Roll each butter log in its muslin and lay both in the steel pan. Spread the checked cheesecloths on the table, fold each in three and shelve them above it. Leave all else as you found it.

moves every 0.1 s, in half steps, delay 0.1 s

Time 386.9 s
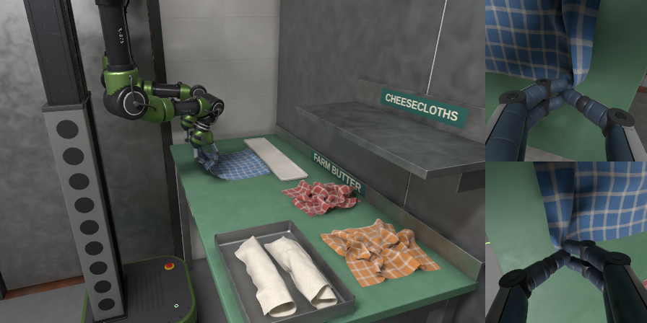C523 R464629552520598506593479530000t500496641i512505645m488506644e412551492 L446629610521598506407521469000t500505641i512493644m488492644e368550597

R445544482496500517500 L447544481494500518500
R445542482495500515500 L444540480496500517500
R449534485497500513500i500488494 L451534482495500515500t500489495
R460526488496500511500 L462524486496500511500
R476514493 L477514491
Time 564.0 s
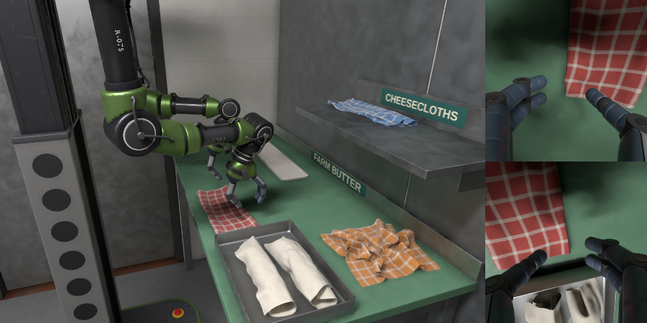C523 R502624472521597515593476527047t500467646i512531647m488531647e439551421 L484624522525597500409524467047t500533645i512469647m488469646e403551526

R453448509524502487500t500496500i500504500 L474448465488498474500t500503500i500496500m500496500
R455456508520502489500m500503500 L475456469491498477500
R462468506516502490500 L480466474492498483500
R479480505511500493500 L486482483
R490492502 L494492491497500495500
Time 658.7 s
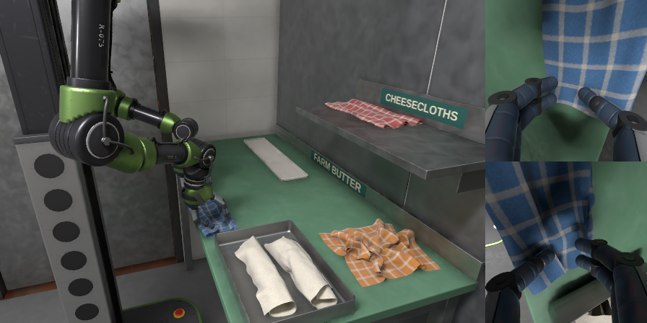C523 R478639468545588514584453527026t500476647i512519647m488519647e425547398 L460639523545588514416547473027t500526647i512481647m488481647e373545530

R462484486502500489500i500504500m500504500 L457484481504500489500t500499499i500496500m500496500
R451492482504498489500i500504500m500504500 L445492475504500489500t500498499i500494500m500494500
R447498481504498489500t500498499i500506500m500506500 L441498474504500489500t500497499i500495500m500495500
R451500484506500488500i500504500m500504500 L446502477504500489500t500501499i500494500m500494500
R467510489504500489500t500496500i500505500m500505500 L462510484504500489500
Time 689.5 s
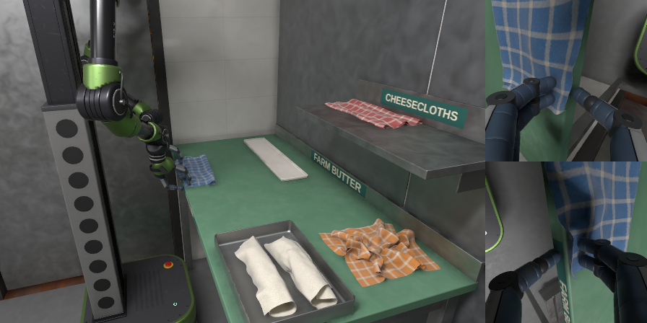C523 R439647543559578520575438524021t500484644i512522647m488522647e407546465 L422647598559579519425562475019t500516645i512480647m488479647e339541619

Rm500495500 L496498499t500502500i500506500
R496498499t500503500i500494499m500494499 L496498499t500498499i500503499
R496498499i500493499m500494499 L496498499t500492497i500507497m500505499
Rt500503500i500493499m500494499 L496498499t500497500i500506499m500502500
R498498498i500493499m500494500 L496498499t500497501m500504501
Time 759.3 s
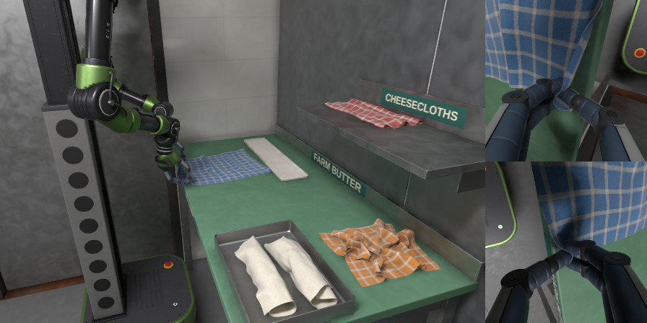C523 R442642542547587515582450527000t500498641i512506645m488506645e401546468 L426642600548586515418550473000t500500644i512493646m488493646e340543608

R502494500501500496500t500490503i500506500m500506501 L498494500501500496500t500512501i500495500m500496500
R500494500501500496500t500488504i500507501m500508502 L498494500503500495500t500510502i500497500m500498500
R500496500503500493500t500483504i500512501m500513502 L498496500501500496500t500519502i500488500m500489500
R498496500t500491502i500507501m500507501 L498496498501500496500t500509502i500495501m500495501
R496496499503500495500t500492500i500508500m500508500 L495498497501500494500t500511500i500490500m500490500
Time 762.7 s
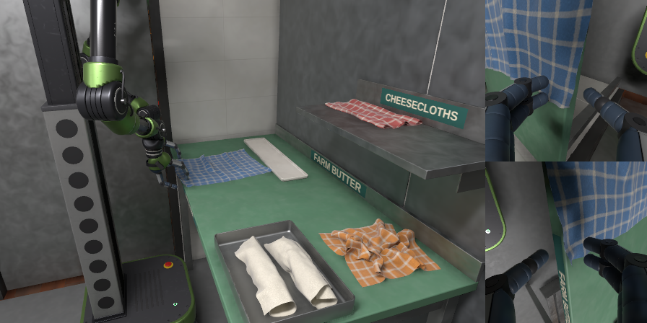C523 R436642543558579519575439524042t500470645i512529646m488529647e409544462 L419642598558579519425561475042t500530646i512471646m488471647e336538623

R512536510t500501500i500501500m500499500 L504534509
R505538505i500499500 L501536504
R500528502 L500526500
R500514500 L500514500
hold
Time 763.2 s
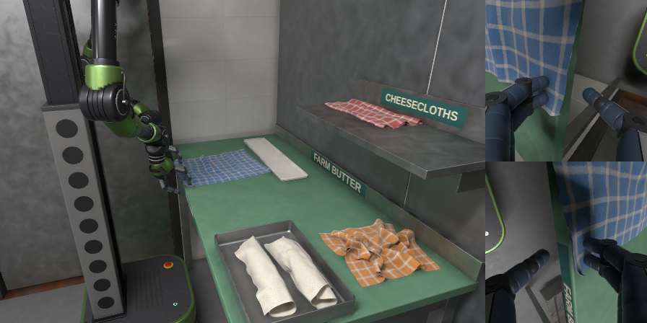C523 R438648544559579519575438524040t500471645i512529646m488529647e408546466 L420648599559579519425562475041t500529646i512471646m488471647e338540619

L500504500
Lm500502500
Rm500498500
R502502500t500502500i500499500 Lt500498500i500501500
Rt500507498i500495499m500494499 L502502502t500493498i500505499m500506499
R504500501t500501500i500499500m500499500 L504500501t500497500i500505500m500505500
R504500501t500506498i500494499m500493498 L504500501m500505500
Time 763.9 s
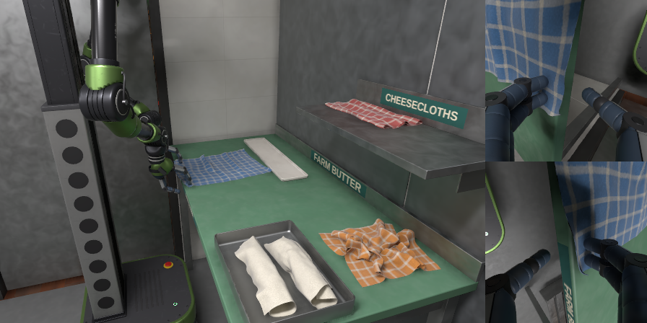C523 R438648544559578519575438524038t500473645i512529646m488529647e408546466 L420648599559578519426562475039t500527645i512471646m488471647e338540619

R504500501t500501501i500498500m500497500 L504500501t500499501m500505500
R504498501i500496501m500496501 L504500501i500504500m500505500
R504498501t500501502m500496501 L504500501t500497500i500504500m500505500
R506498501t500502500i500496500m500495500 L504500501i500504500m500505500
Rt500504500i500495500m500494500 L504500501t500496500i500504500m500505500
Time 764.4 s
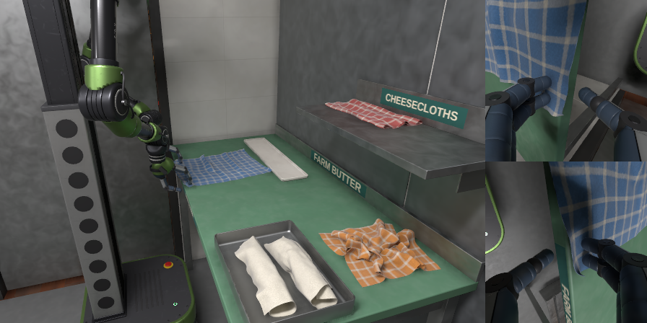C523 R439648544559579519575438524032t500476645i512526647m488526647e408546467 L420648599559578519426562475032t500524646i512475646m488474647e337540618

R502498500i500495500m500494500 L505500503t500497500i500504500m500505500
R500498498t500504500i500495500 L504500501t500496500i500504500m500505500
R498498498i500495500m500494500 L502500502i500504500m500505500
R495498497t500503500i500494500m500493499 L500498500t500497500i500504500m500505500
Ri500494500m500493499 Li500505500m500506500
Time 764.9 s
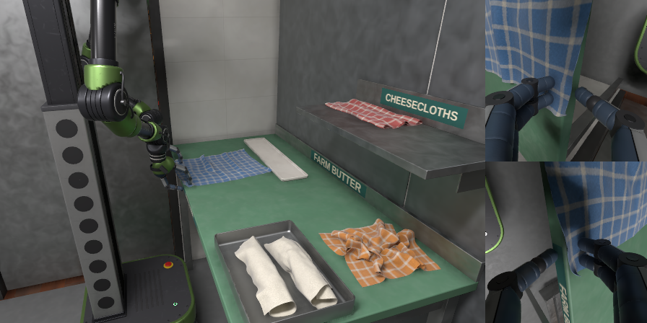C523 R439647545559579519575438524023t500481645i512522647m488522647e407546466 L421647600559578519426562475023t500519645i512478646m488478647e337540617

R495500497t500503500i500493499m500493499 L496498499t500497500i500505500m500506500
R495500497i500496499m500497499 Lt500497500i500505500m500507499
R495498495t500507497i500492497m500492497 L494498499t500496500i500506500m500507499
R495498495t500503500i500495499m500495499 L494498499i500506500m500507499
R495498497t500503501i500494500m500495500 L491498498t500496500i500507499m500507499
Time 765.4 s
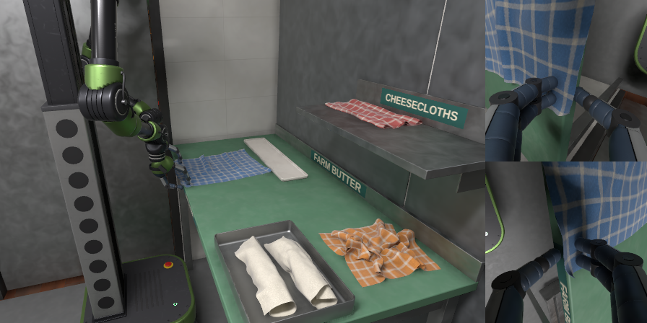C523 R438646544559579519575438524015t500486645i512518647m488518647e408546466 L421646599559579519426562475015t500515645i512482647m488482647e337540618

R495498497 Li500507499m500507499
R495498497t500504501i500494500m500495500 L494500499t500495500i500507499m500507499
R495498497t500505500i500493499m500494500 L494500499t500495500i500507499m500507499
Rt500506500i500492499m500494500 L494500499t500495500i500507499m500507499
Rt500506499i500492499m500493499 Lt500495500i500503499m500504499
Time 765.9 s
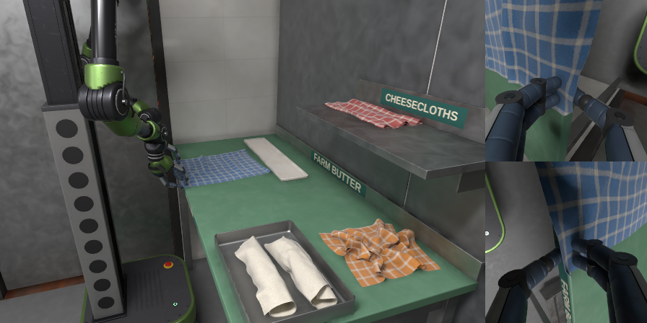C523 R437646544559579519575438524006t500491646i512514648m488514647e409546465 L420646599559579519426562475005t500509646i512486648m488486648e336539619

Rt500506500i500497499m500492499 Lt500495500m500502499
Rt500501500m500494499 Lt500496498i500506498m500505498
R500502498t500507497i500491497m500492497 Lt500494497i500508498m500508498
Rt500507496i500491497m500491496 Lm500508498
hold
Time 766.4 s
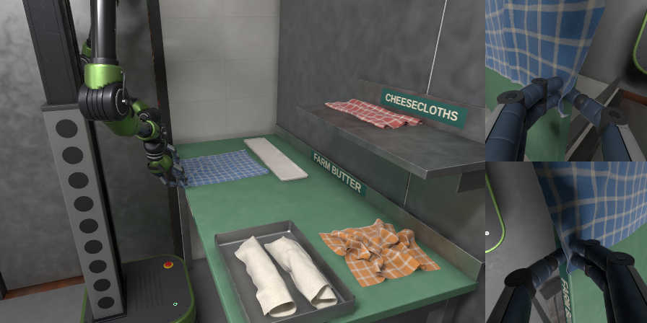C523 R437645544559579519575438524000t500495646i512512647m488512648e409545465 L419645599559579519425562475000t500504645i512488647m488488647e336539620

hold
hold
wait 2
R500496498 L500496500
R500488498 L498486500
R497474497 L498472498i500506498m500506498
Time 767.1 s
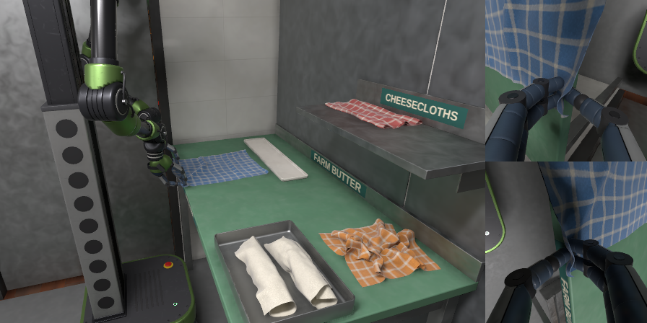C523 R437645544559579519575438524000t500497645i512510647m488509647e409545464 L419645599559579519425562475000t500504645i512490647m488489647e336539620

R496462499t500506498m500494498 L496462499i500505498m500505498
R493454497i500493498 L494456499t500495498i500506498m500505498
R493452497t500507496i500492497m500493497 L494452499t500494497i500506497m500506497
R494452499t500508496m500492497 L496452499t500493497i500507497m500507497
R494452501t500509496i500491497 L496452501500500502500t500492496
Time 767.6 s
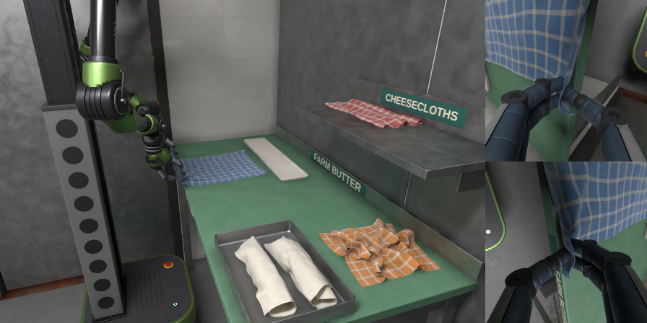C523 R436637543558579519575439524000t500497645i512509647m488509647e409544460 L419638599558579519425561475000t500503645i512492647m488491647e333537622

R494454501498500502500t500509495i500491496m500491496 L496454501i500508497m500508497
R494452501t500510495i500490496 L495454503t500491496
R494452501t500511494i500490495m500490496 L497454503t500490495i500509496m500509496
R496452501t500512494i500489495 L498452502498500502500i500510496m500510496
R498454502m500489496 L498452502t500489494i500510495
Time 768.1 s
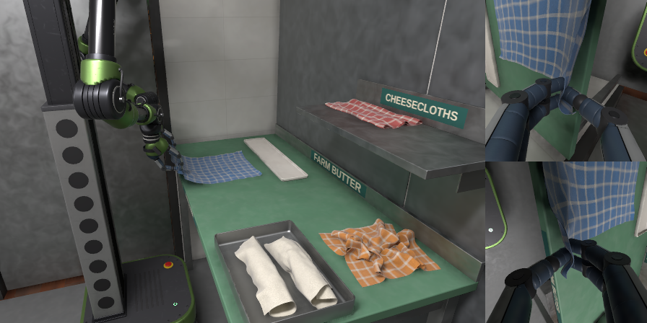C523 R435627544557580519576440525000t500497645i512508647m488508646e409542457 L418627599558580519424561475000t500503644i512492647m488492646e328534624

R498454502498500502500t500513493i500488495m500488495 L500452502t500488494i500511495m500511496
R501452504t500514492 L502452502t500488493m500511495
R501454504t500515492i500487494m500487494 L505454503500500502500t500487493i500512495m500512495
R502460502i500486494 L505460503t500486492i500512494
R502470502t500516491i500486493m500486493 L505470503i500513494m500513494
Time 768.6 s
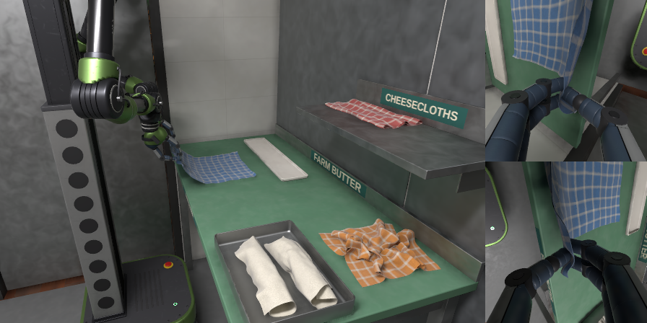C523 R434617544556581518577441525000t500498644i512508647m488508647e409541455 L418617600556580518424559475000t500502644i512493646m488492646e324531622

R502482500t500517490i500485493 L502482502t500485492
Rm500485493 Lt500484491i500514493m500514493
Rt500518489i500484492
Rt500519489m500484492 Lt500483490i500515493m500515493
hold
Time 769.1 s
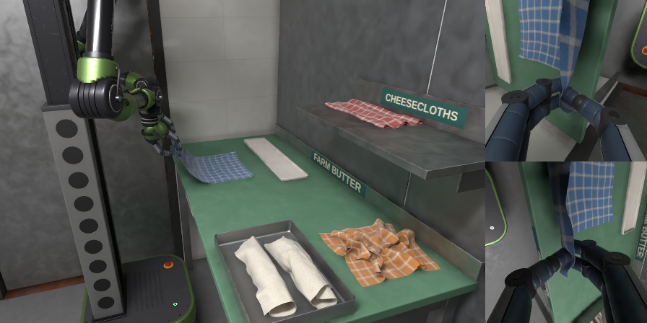C523 R435613544556581518577441525000t500498644i512507646m488508646e408541454 L418613600556581518423559475000t500502644i512493646m488493646e323531621

hold
hold
R500500500500500502500
hold
hold
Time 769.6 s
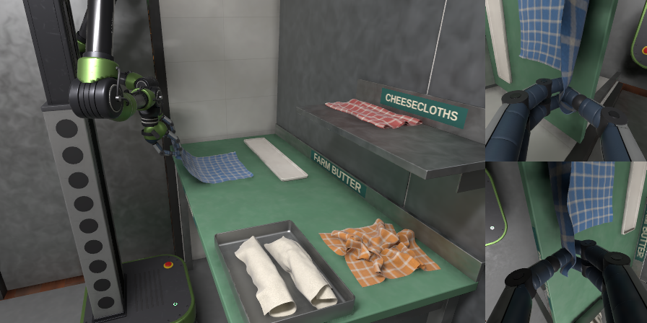C523 R435613544556581518577441525000t500498644i512507646m488507646e408541455 L418613600556581518423559475000t500502644i512493646m488493646e323531621

hold
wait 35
R493496497 L491496498
R487492495 L484490493
R484488493 L478488493
R486490493498500502500 L480490492498500502500
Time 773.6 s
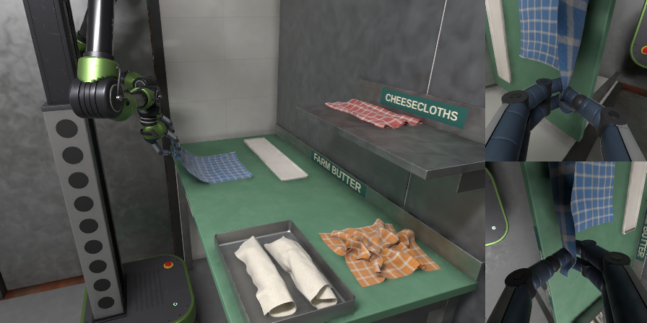C523 R433612544556581518577441525000t500498644i512507646m488507646e409541454 L417612599556581518423559475000t500502644i512493646m488493646e323530623

R495498497499500504500 L493500497497500505500
R509508502497500507500 L506508501497500507500
R522520505498500509500 L521520503498500509500
R528528508498500509500 L528528506498500509500
R535534509498500509500 L535534509496500509500
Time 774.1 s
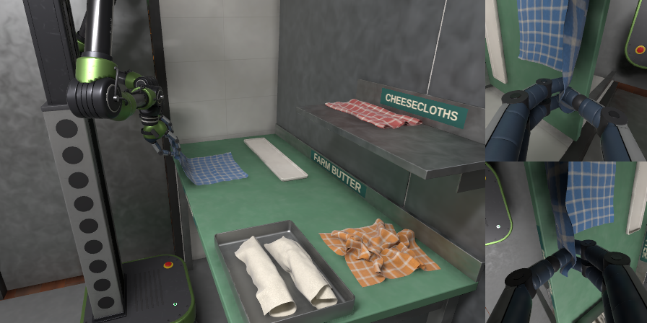C523 R434613544552583517579445526000t500498644i512507646m488507646e407541455 L417614599553583517421555474000t500502644i512493646m488493646e323531622

R539536510496500509500 L537536510496500511500
R540536512496500509500 L540536512496500511500
R537534510496500511500 L540534512496500511500
R538530512497500513500 L538530512497500513500
R537526510496500517500 L537526510496500517500
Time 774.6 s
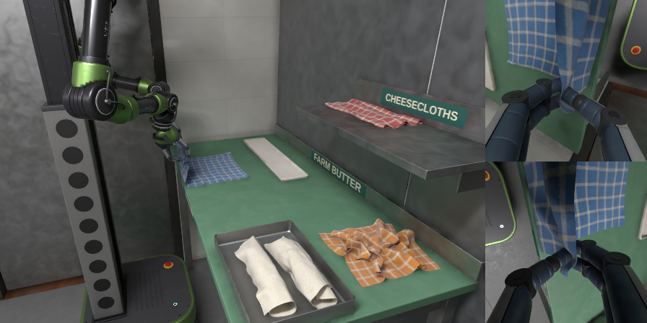C523 R442621546546587515583452527000t500498644i512507646m488508646e400544463 L424621601546587515417548472000t500502644i512493646m488493646e330538608

R535524511492500520500 L535524511494500520500
R536524513493500522500 L536524513493500522500
R536524513493500522500 L536524513493500522500
R536524513493500522500 L538524512493500522500
R535524511492500520500 L535524511493500522500
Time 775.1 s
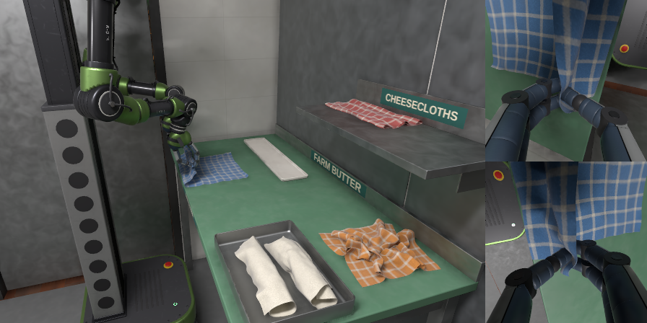C523 R449627548532594511589466529000t500498644i512507646m488508646e399548477 L432627604533594510411535471000t500501643i512493646m488493646e344545601

R533526511492500520500 L533526511493500522500
R531526509492502520500 L531526509495500522500
R529528510492502520500 L531528509494500520500
R528530508494500520500 L528530508494500520500
R526532508494500520500 L526532508494500520500
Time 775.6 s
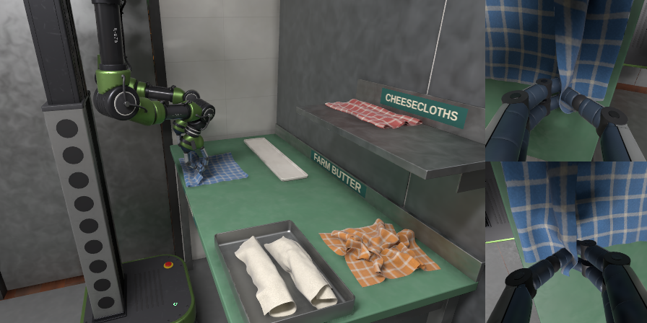C523 R456633551517598505594482530000t500499644i512507646m488508646e406551490 L439633606518598505407519470000t500501643i512493646m488493646e361550600

R526532508494500520500 L526532508494500520500
R524532507494500518500 L525532509494500520500
R520528506493500516500 L520528506495500515500
R513522505496500511500 L515522503497500513500
R507512503497500507500 L506512501497500507500
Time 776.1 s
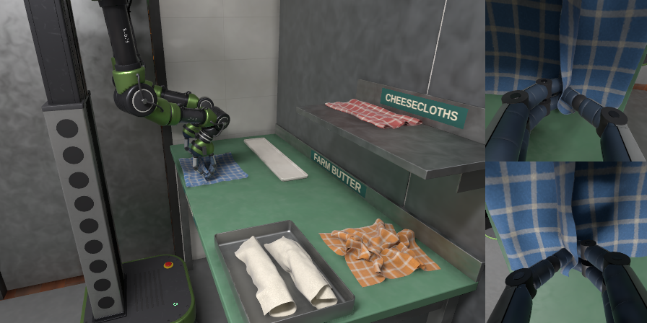C523 R461640552504600501595496531000t500499644i512507646m488508646e417551501 L444640608504600501405504469000t500501643i512493646m488493646e378551602

hold
hold
hold
L500498500
hold
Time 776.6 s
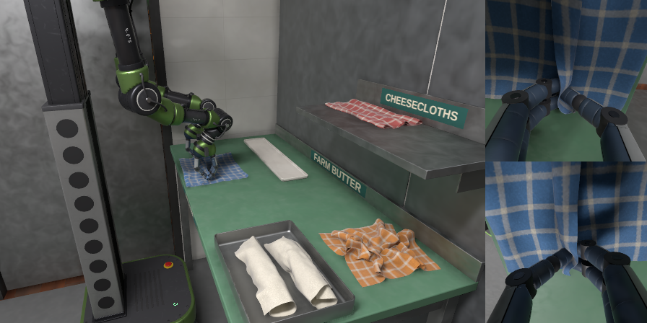C523 R462641552502600500595498531000t500499644i512507646m488508646e419551503 L444641608502600500405502469000t500501643i512493646m488493646e381551602

hold
hold
R500500500 L500500500
R502500500t500511493i500488494m500488494 L500500500t500490494i500511495m500511495
R504500499t500497499i500499498m500499498 L502502502t500504500i500500499m500501499
R506500499t500492501i500502500m500501500 L505500503t500509502i500497500m500498500
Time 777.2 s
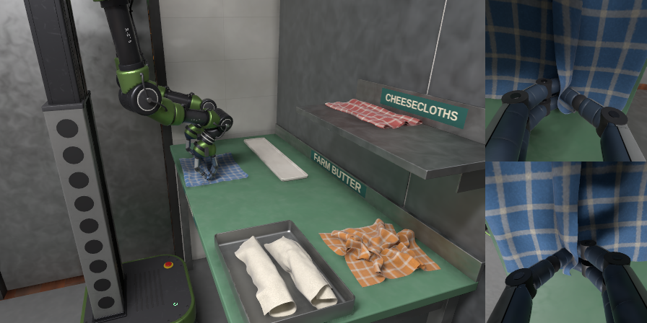C523 R462641552502600500595498531000t500499644i512507646m488508646e420551503 L445641608502600500405502469000t500501643i512493646m488492646e382551602

R506500501t500483502i500510501m500510501 L507500503t500517502i500489500m500490500
R508500500t500488502i500507501m500507501 L507500503t500512503i500494501m500494501
R509500502t500487501i500511500m500511500 L507500503t500512501i500490501m500490501
R509500502t500497500i500504500m500504500 L507500505t500504500i500496500m500496500
R509498502t500493500i500507500m500507500 L509498504t500507500i500492500m500492500
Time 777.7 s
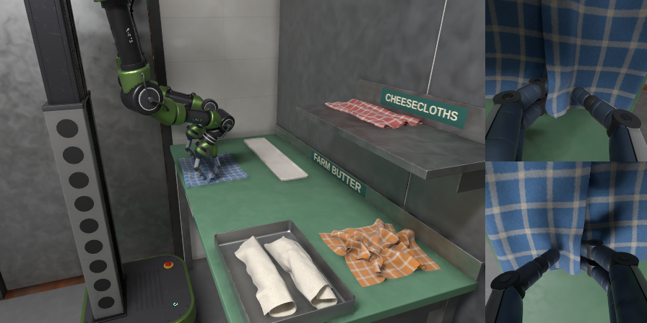C523 R464641553502600500595498531015t500483646i512515647m488515647e421551504 L446641609502600500405502469015t500517646i512485647m488485647e383551603

R511498502t500497500i500504500m500504500 L509498504t500502500i500497500m500497500
R511498502t500496500i500505500m500505500 L511498504t500504500i500496500m500495500
R513500503 L511500504
R513500503 L513500505i500498500m500498500
R515500505502500498500 L515500505502500498500
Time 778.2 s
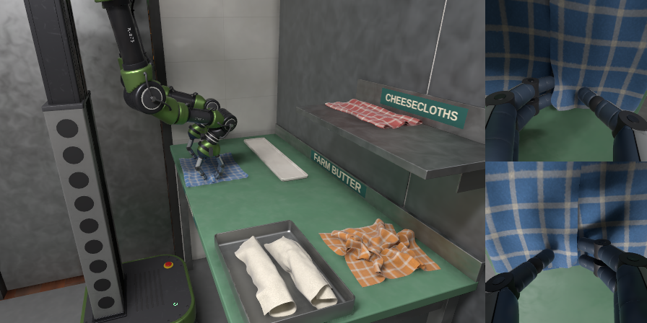C523 R466641553502600500595498531029t500477646i512523647m488523647e423550506 L449641610502600500405502469028t500523646i512478647m488478647e386551603

R515498505 L518498506
R515498505 L515498505
R511498504500500498500
L504498501
hold
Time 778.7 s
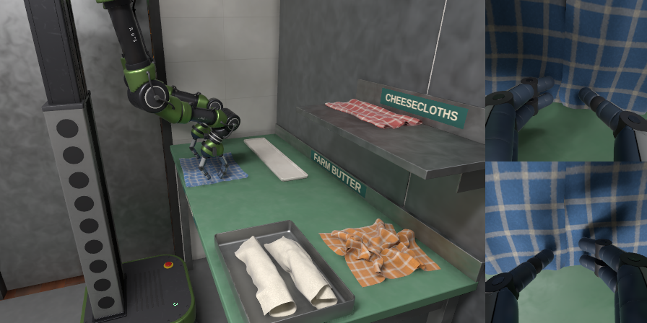C523 R470641554503600501595497531030t500476646i512523647m488523647e425550508 L452641611503600501405503469029t500524646i512477647m488477647e389551603

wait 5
R498498498
L498500498
hold
R498500498
hold
hold
R495486497501500496500t500499500 L495486497501500496500i500499500m500499500
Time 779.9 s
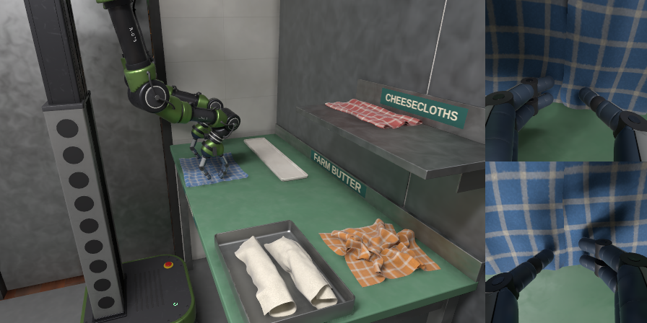C523 R470641554503600501595497531030t500476646i512523647m488523647e425550508 L452641611503600501405503469029t500524646i512477647m488477647e389551604

R489474496504500491500t500498500i500502500m500501500 L489474496502500491500t500502500i500498500m500498500
R480460494505500485500 L480460492505500485500
R469456491508500480500t500497500i500503500m500503500 L469456489507500478500t500503500i500497500m500497500
R460462486508500474500 L460462484508500474500
R453474484510500471500t500497500i500503500m500504500 L453474482510500471500t500503500i500496500m500497500
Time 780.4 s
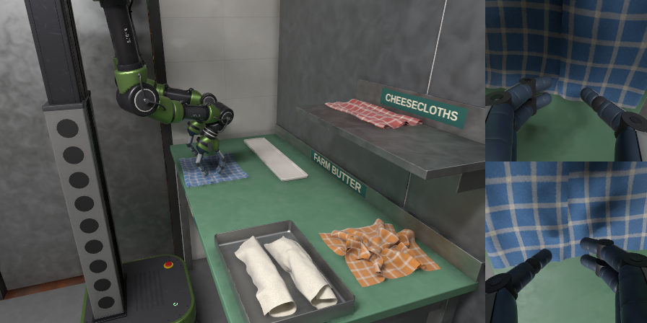C523 R467635554512599504594487531035t500473646i512526647m488525647e418551502 L449635610512599504406513469034t500527646i512475647m488475647e380551602

R447486481509500469500 L444486478509500469500
R440492481509500469500t500497500i500503500m500503500 L437492475509500469500t500503500i500497500m500496500
R434494478511500469500 L433494474509500467500i500498500m500497500
R434496478511500469500t500497500i500503500m500503500 L433496474511500467500t500503500i500497500m500497500
R431502476510500471500 L431502476509500469500m500498500
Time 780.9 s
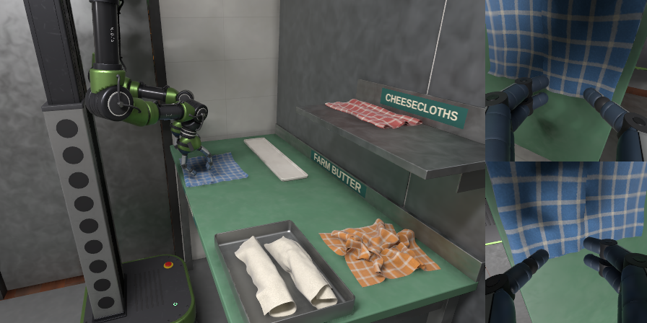C523 R455632550534593510589464529042t500470646i512529647m488529647e403550485 L438632605534593511411536471042t500530646i512471647m488471647e355548601

R431510476510500471500t500497500i500503500m500503500 L433508476510500471500t500503500i500497500m500497500
R434520478508500474500 L436518480508500474500
R442530478509498475500t500498500i500502500m500502500 L445528482508500474500t500502500i500498500
R460538486508498480500 L460540488505500478500
R477548491507498484500 L478548495504500483500
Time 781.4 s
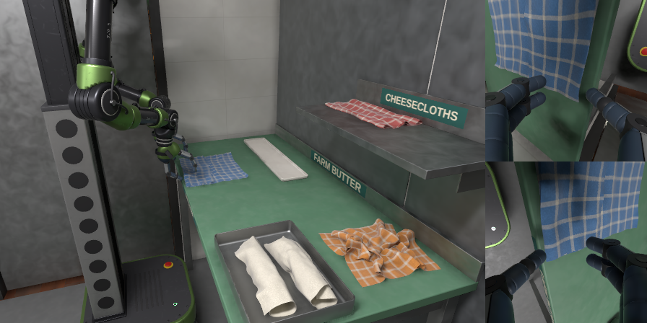C523 R442635545553583516579445526048t500467646i512532647m488532647e402546467 L425635601552583518421555474048t500533646i512468647m488468647e335540609

R491556498506500488500 L491556498503500487500
R498560498505500493500 L498560498
R500554500 L500554498
R500542500 L500542500
R500524498 L500524500
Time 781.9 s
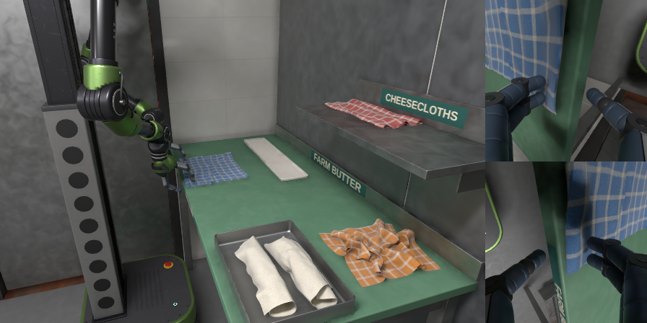C523 R440647545559579519575438524049t500466646i512533647m488533647e407546466 L423647600558579519425561475049t500534646i512467647m488468647e337541615

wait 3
R500502500
hold
Rt500502500i500498500m500498500 Lt500498500i500502500m500502500
R502500500t500506499i500495499m500495499 L502500500t500493498i500505499m500505499
Rt500501500i500499500m500499500 Lt500499500i500501500m500501500
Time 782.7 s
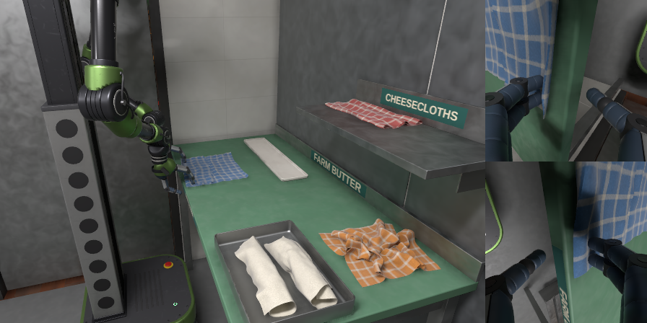C523 R440649545559579519575438524050t500466646i512534647m488534647e407547468 L423649600559579519425562475050t500534646i512466647m488466647e339541614

R504498501t500507498i500493499m500493499 Lt500493498i500507499m500507499
R502498500t500501500i500497500m500497500 L498498500t500499501i500503500m500503500
R500498500i500495500m500495500 Li500505500m500505500
R498498498t500501501i500495500m500496500 L496498499t500499501
R495498497 L496498499i500505500m500505500
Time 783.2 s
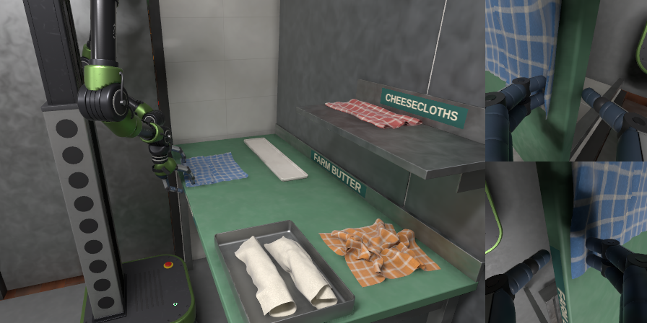C523 R441648545559579519575438524042t500471645i512531647m488531646e407547468 L424648600559579519425562475042t500528645i512469646m488469646e338541614

R495498497t500503500i500495500m500495500 L494498499t500497500i500505500m500505500
R495498497i500495500 L494498499i500505500m500505500
R496498499t500504500i500495500m500495500 L494498499t500497500i500505500m500505500
R495498497t500503500i500494500m500495500 L494498499i500505500m500505500
R495496497t500504500m500495500 L494498499500500500500t500496500i500506500m500505500
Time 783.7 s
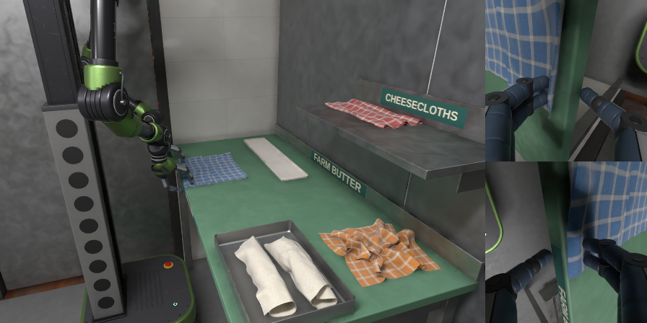C523 R440648545559579519575438524036t500475645i512527647m488528647e407546467 L423648600559579519425562475035t500525646i512473647m488472647e338541615

R495496497i500494499m500495500 L496498499i500506500m500506500
Rt500503500i500493499m500495500 L496498499t500496500i500506500m500506500
R496498499m500495500 L496498499i500506499m500506499
R496498499t500503501i500494500m500494500 L494498499t500497500i500507499m500507499
R495498497m500494500 L493498497
